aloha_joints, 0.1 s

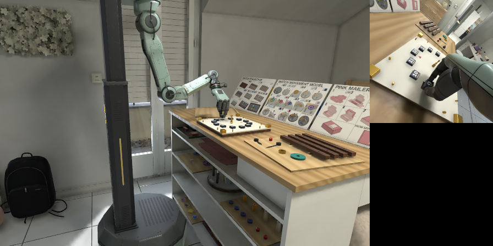R joints -5 10 103 -40 -112 80, 530 -83 62, 0 0 -100, -1 -100 0, 10, tips 19 36 149, 21 76 150, 8 54 76, -13 51 68. Torso joints 725. Base. Camera -206 -1314 371, 35 90 -25, 93 -36 0
[-0.092, 0.167, 1.803, -0.699, -1.947, 1.399, 0.08, 0.019, 0.036, 0.149, 0.021, 0.076, 0.150, 0.008, 0.054, 0.076, -0.013, 0.051, 0.068, 0.725, 0.000, 0.000, 0.000]

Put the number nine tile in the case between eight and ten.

[-0.095, 0.163, 1.803, -0.703, -1.939, 1.407, 0.00, 0.021, 0.048, 0.145, 0.023, 0.064, 0.147, 0.008, 0.054, 0.076, -0.013, 0.051, 0.068, 0.725, 0.000, 0.000, 0.000]
